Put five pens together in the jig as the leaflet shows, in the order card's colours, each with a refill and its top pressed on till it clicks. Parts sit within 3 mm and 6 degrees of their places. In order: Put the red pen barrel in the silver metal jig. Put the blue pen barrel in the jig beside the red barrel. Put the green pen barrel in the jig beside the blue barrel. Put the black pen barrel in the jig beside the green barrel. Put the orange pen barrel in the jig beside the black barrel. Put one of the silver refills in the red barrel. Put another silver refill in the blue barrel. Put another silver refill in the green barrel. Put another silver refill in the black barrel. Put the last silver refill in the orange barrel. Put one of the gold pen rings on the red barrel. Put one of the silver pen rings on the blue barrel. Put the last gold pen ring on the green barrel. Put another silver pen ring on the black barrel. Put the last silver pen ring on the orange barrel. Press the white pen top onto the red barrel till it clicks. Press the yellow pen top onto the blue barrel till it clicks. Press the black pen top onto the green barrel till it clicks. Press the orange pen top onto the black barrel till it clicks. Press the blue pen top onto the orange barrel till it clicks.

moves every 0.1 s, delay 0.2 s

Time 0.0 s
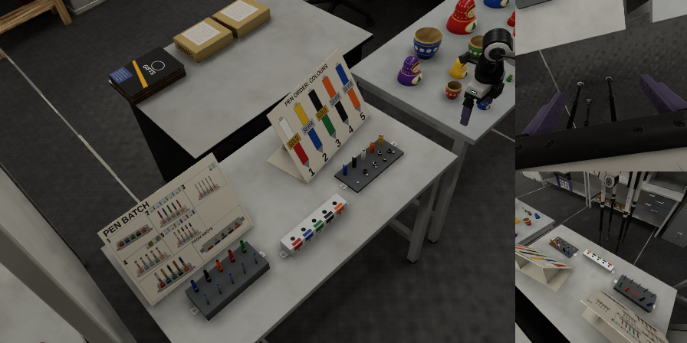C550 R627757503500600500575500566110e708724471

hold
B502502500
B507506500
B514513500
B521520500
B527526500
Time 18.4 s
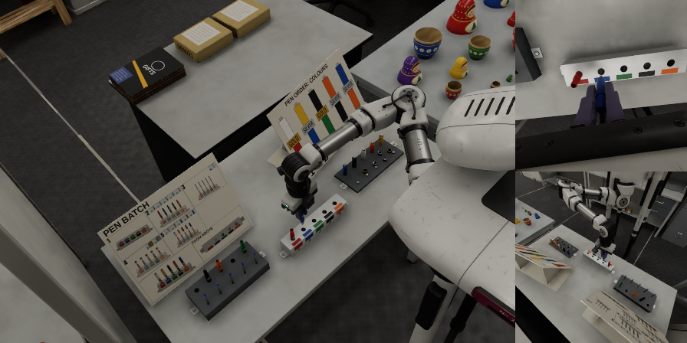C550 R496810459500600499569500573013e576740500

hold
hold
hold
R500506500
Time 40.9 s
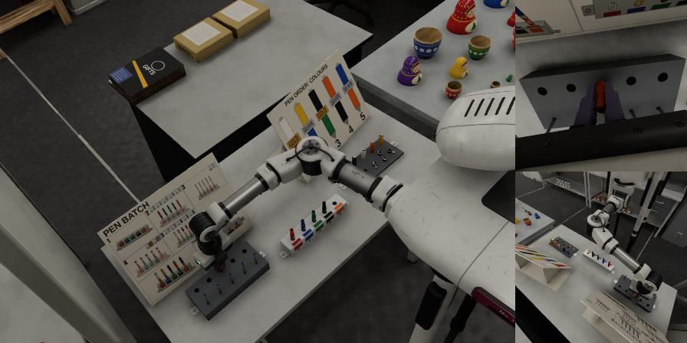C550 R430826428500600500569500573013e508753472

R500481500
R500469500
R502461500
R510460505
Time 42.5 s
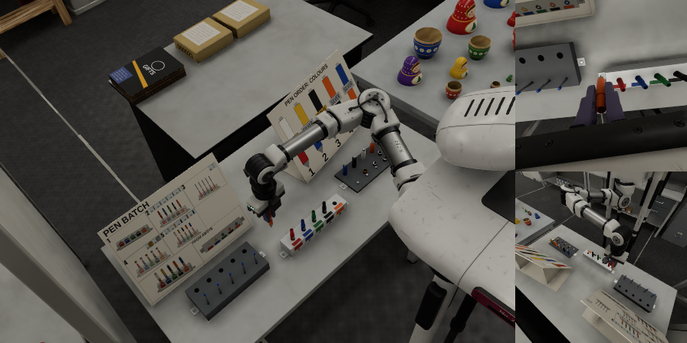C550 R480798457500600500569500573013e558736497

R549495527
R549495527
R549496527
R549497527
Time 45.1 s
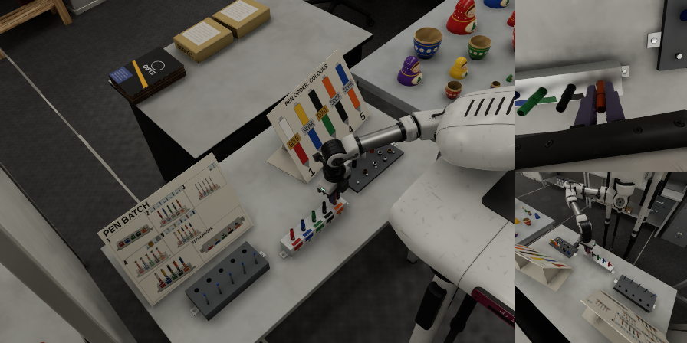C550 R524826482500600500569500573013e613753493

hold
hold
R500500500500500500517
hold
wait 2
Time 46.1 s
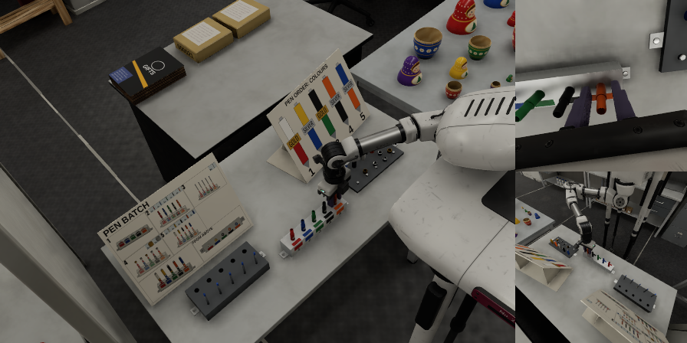C550 R524826482500600500569500573030e613754493

R500471500e502488498
R500459499e500483498
R493455494
R481458486
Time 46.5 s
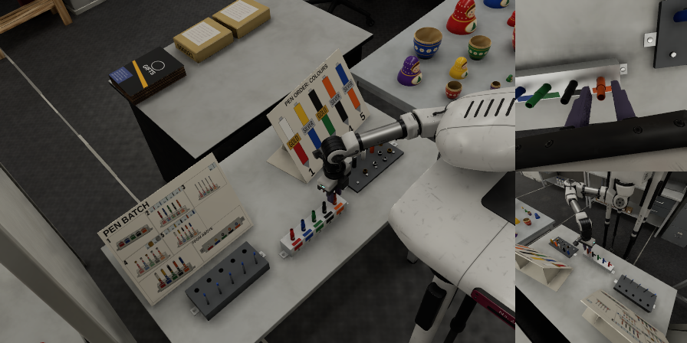C550 R523813482500600500569500573030e613749492

R468470477
R459479471
R454487467
R453492465
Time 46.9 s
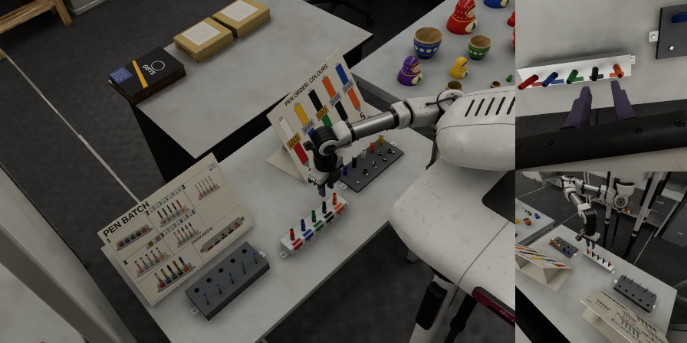C550 R512802474500600500569500573030e600741496

R452496465
R452497465
R452497465
R453497465
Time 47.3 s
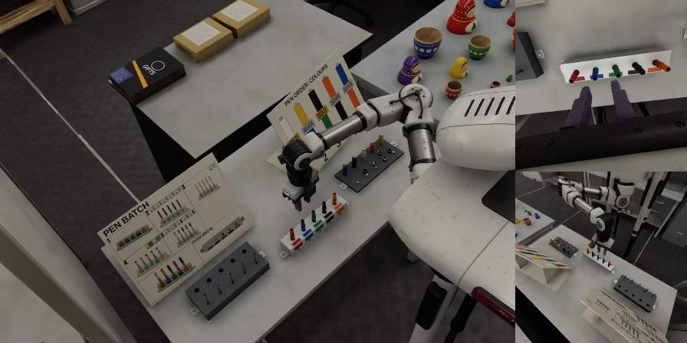C550 R493799459500600500569500573030e573738499

R453497466
R453498466
R454505467
R457516468
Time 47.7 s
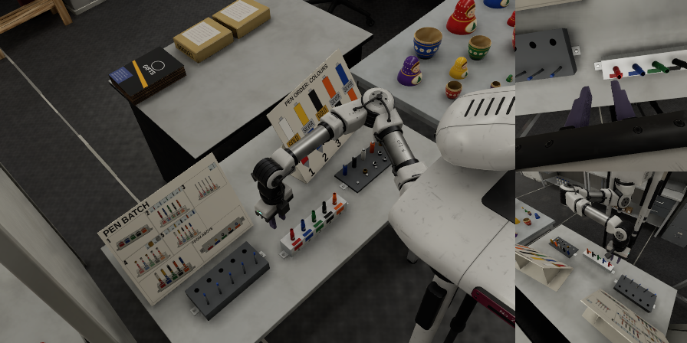C550 R471798442501600500569500573030e548736495

R465528475
R478538484
R489538493
R496529497
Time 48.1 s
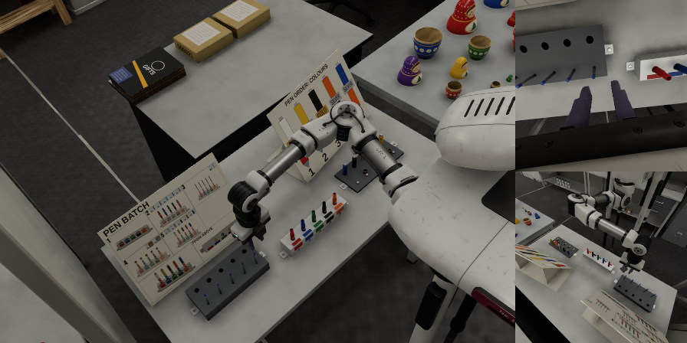C550 R460808433501600500569499573030e530741488

R499518499
R500508500
hold
hold
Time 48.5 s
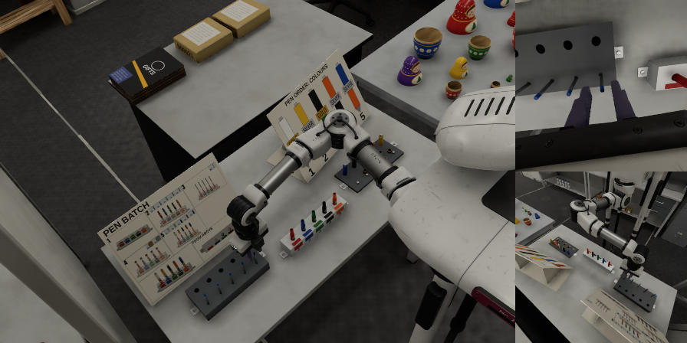C550 R459817432500600500569500573030e528745488

hold
R500500500500500500470
hold
hold
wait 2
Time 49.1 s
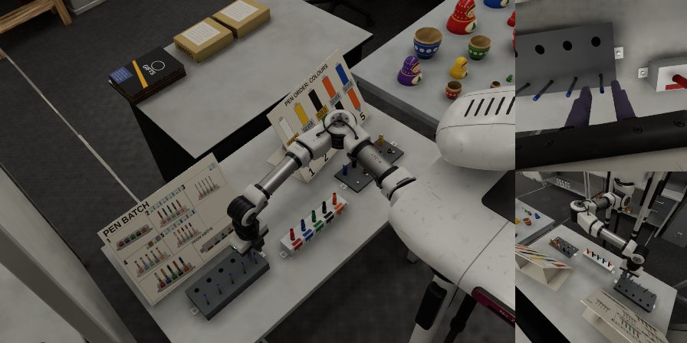C550 R459817432500600500569500573016e529745488

hold
R500498500
R500492500
R500483500
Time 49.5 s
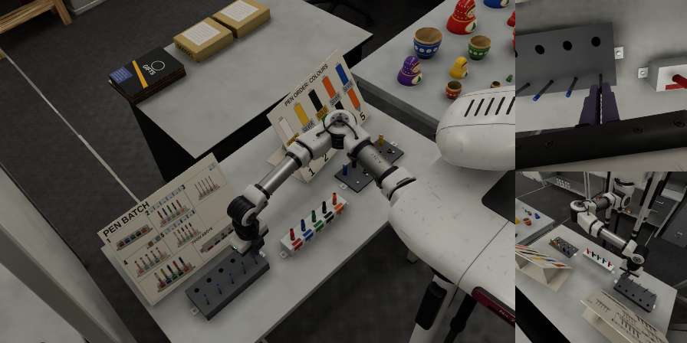C550 R459817432500600500569500573005e529745488

R500472500
R501462500
R506455503
R511453507
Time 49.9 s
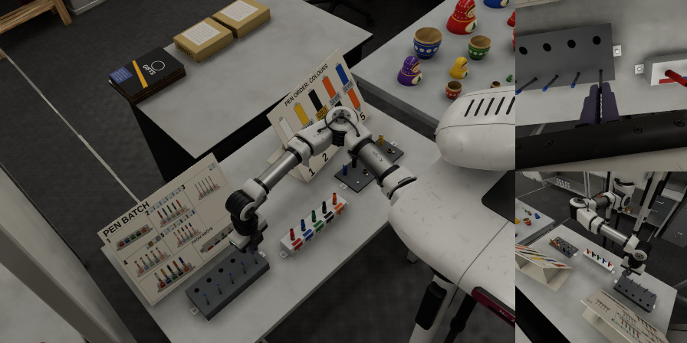C550 R459806432500600500569500573005e530740488

R520457512
R528463517
R535472522
R540480524
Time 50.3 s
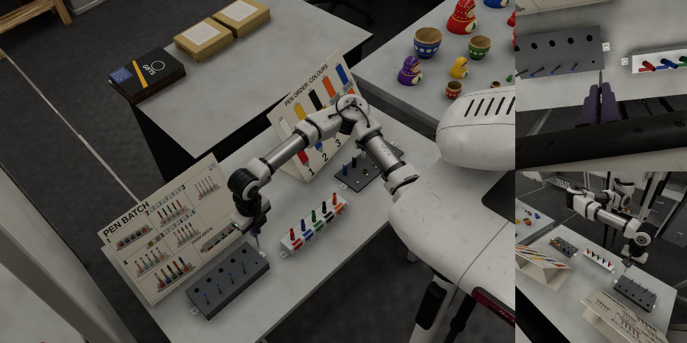C550 R468786438500600500569500573005e539731490

R541489525
R539497524
R530508519
R520517512
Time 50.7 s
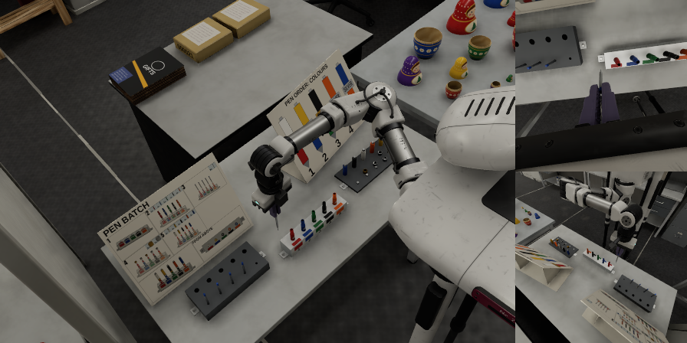C550 R482782447500600500569500573005e558730496

R510518506
R504514503
R501507501
hold
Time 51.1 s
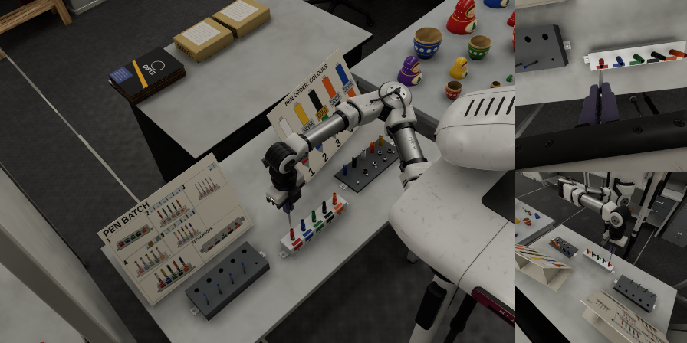C550 R488789451500600500569500573005e565733498

hold
hold
R500506500
R500513501
R500516501
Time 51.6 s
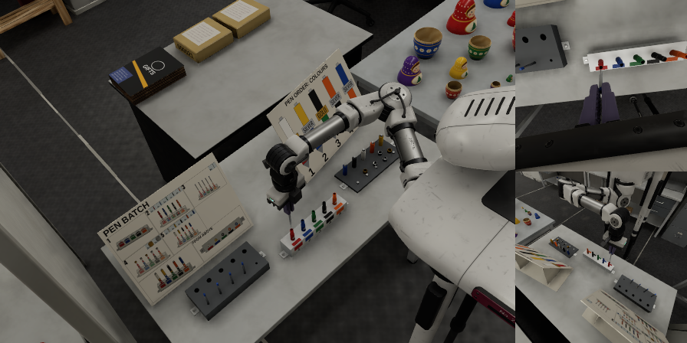C550 R488790451500600500569500573005e565734498

R499517500
R500518500
R500521500
R500525500
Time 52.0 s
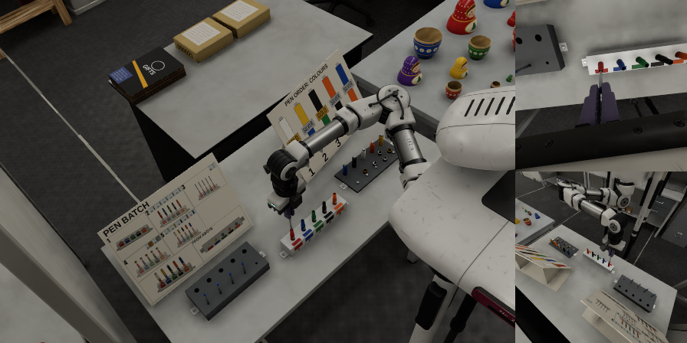C550 R488797451500600500569500573005e564737499

R500528500
R500527500
R500524500
R499518500
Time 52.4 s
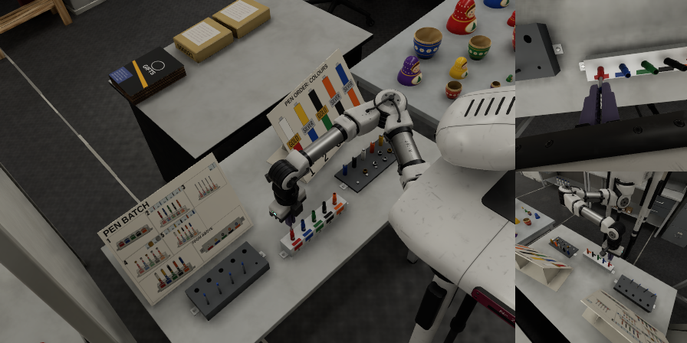C550 R488808451500600500569500573005e564743500

R499513500
hold
hold
R500500500
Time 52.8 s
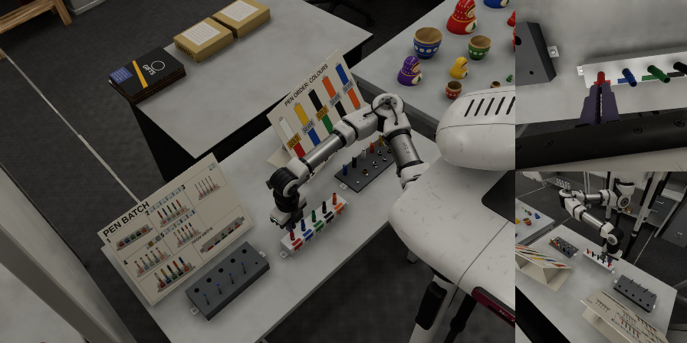C550 R487814451500600500569500573005e563745500

hold
hold
hold
R500499500500500500518
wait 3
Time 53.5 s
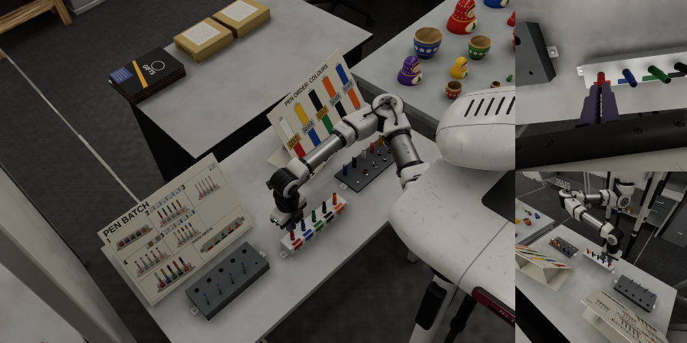C550 R487814451500600500569500573006e563745500

hold
hold
R499496499
R496487497
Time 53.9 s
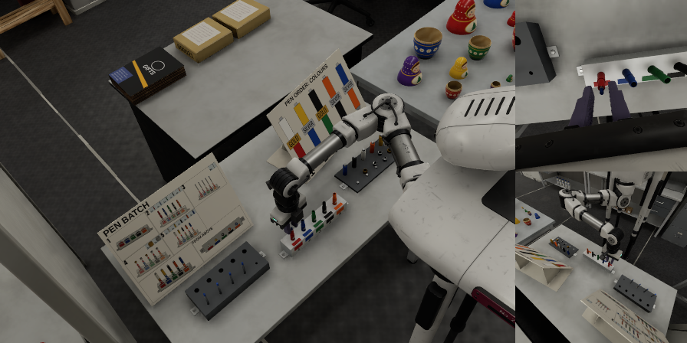C550 R487814451500600500569500573023e563745500

R488479492
R476475484
R464478476
R456484471
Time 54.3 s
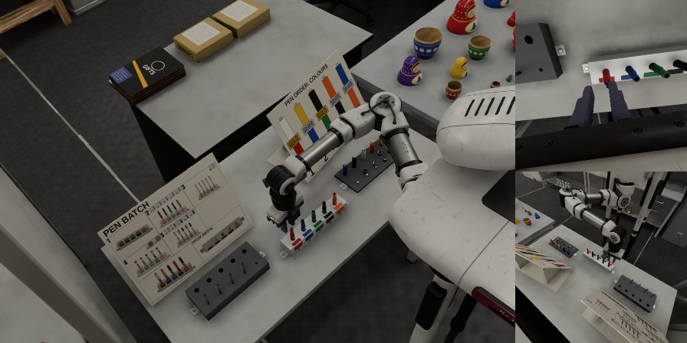C550 R482806448500600500569500573023e557742498

R453490469
R453494468
R455501470
R460511473
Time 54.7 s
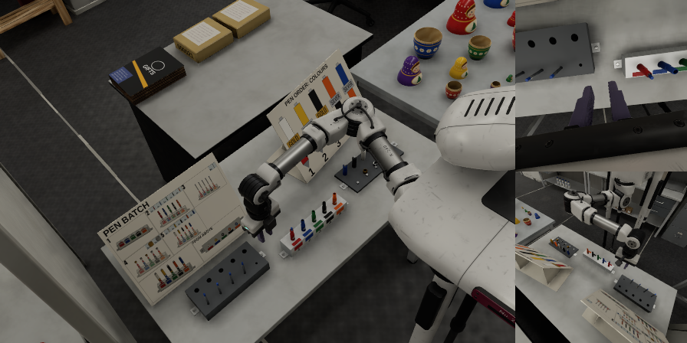C550 R462801433501600500569500573023e535739490

R468522479
R478531486
R488532493
R495527497
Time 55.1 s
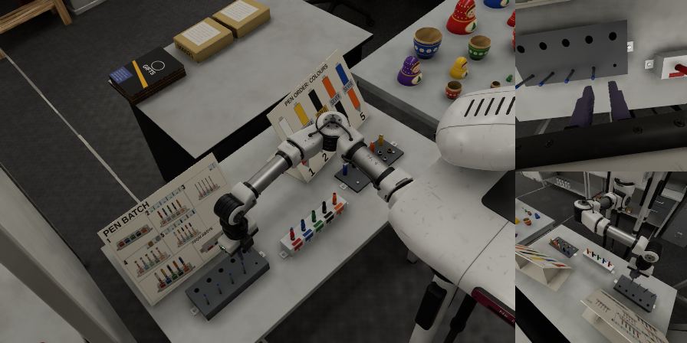C550 R451809425501600500569499573023e520743482

R499517499
R500507500
R500502501
hold
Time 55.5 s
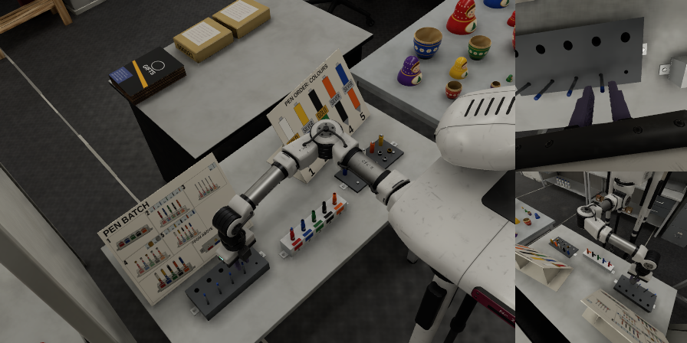C550 R449817424500600500569500573023e519747481

hold
hold
R500500499500500500477
hold
R500500500
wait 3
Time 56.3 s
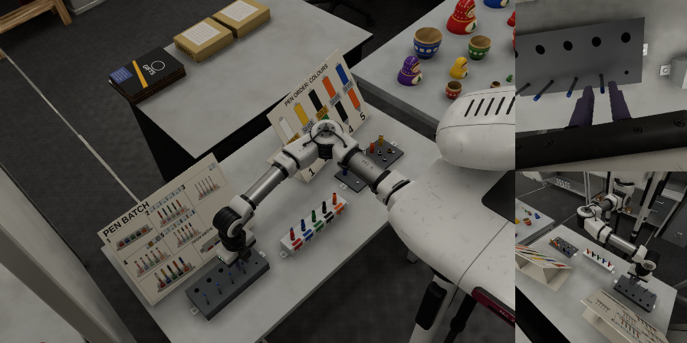C550 R449817424500600500569500573013e519747481

hold
hold
R500495500
R500486500
R500475500
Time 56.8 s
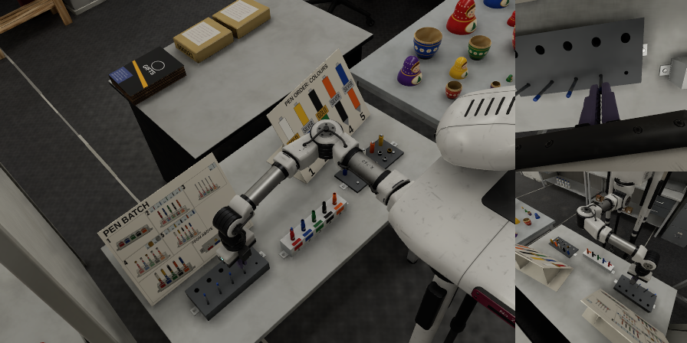C550 R449816424500600500569500573005e519747481

R500464500e503486500
R506459503
R514460510
R525465518
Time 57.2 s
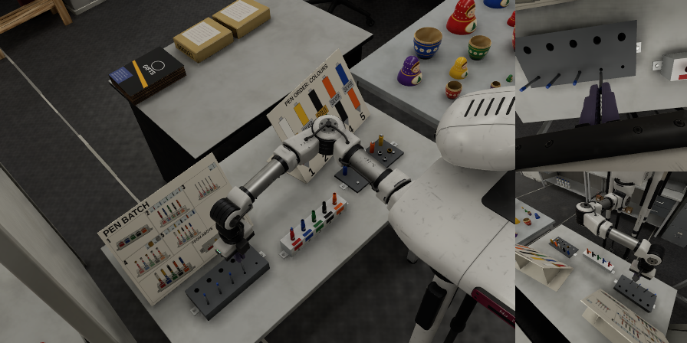C550 R450803425500600500569500573005e520741482

R535472524
R542478529
R544483531
R545486531
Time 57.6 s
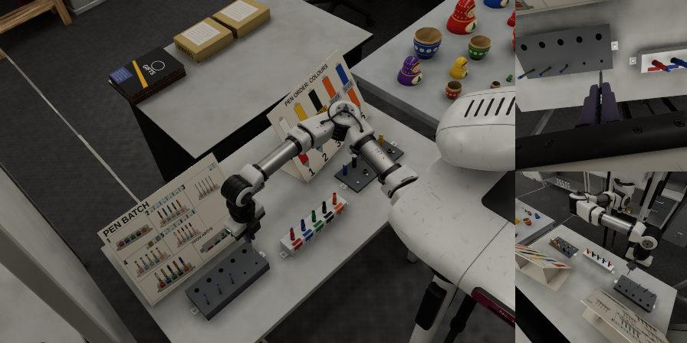C550 R463791434500600500569500573005e535735489

R546488532
R546491532
R546494532
R541499529
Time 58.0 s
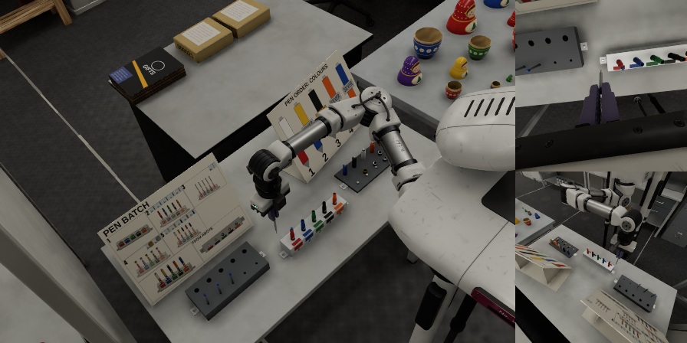C550 R481785448499600500569500573005e557734497

R534506524
R523511516
R512513509
R504510503
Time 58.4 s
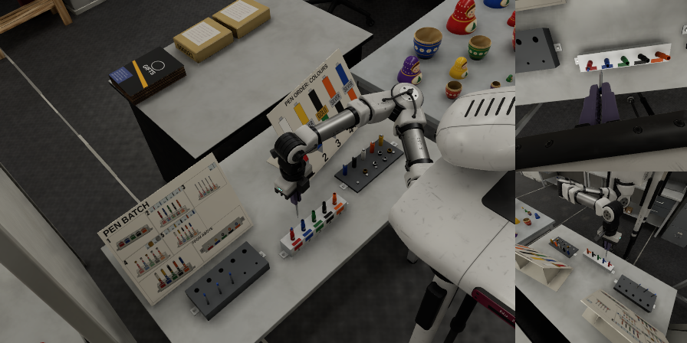C550 R495787458500600500569500573005e576737499

R501505501
hold
hold
hold
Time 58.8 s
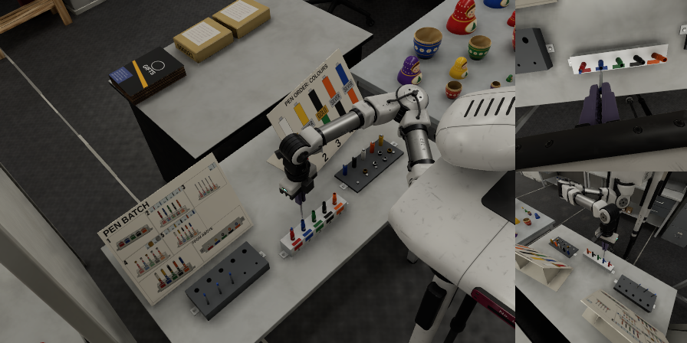C550 R497789459500600500569500573005e577738499

R499506500
R499512500
R500516500
R500517500
R500518500
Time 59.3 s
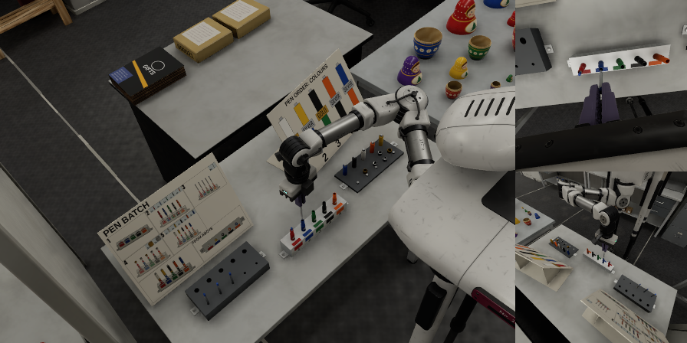C550 R496793459500600500569500573005e577740500

R500520500
R500525500
R500528500
R500527500
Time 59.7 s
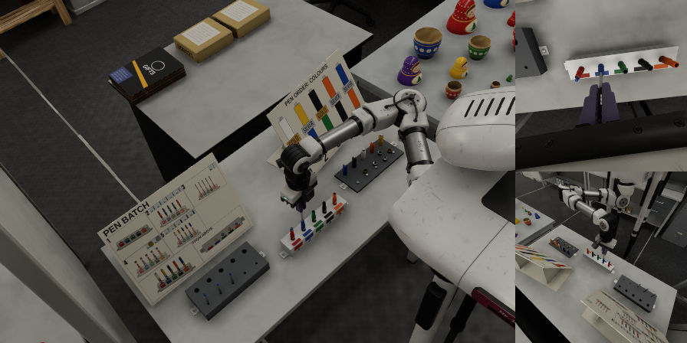C550 R496802459500600500569500573005e577745500

R500523500
R500518500
R500513500
R500507500
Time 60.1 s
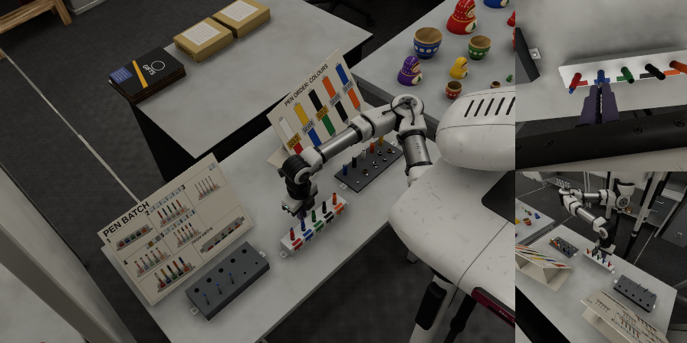C550 R496812459500600500569500573005e576749501

hold
hold
R500500500500500500518
hold
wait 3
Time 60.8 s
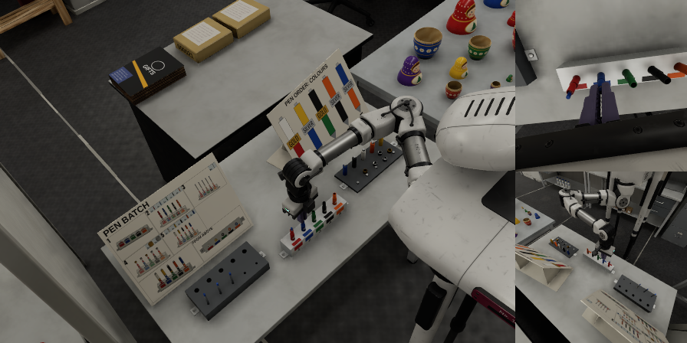C550 R496814459500600500569500573008e576750501

hold
R500498500
R498490499
R494481496
